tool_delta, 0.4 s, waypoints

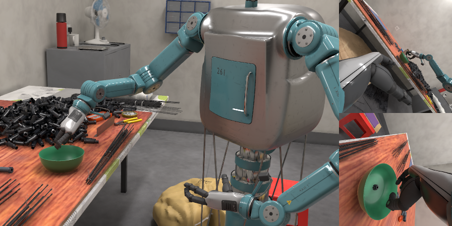R -353 477 1270, -49 87 7, -15 -1 -99, 17, tips 17 24 107, 17 69 108, 6 44 74. L 126 492 1061, -33 -8 94, 94 -17 31, 96, tips 15 12 123, 21 -106 124, 4 -106 125. Camera 553, 1 26 97, 100 -4 0

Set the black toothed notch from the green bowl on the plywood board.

R536500567501499500501t500500500i500500500m500500500 L500500500
